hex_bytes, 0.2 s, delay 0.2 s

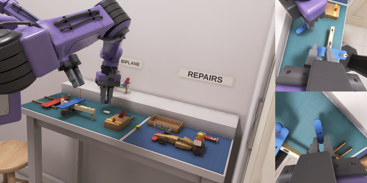R -102 351 988, -5 100 3, 91 3 40, 17. L -218 284 977, 52 82 -24, -41 0 -91, 24. Base. Camera 409, 3 29 96, 99 -10 0

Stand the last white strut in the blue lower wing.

7447667B282B81D9B2FC0800800800800800800BD8800800800
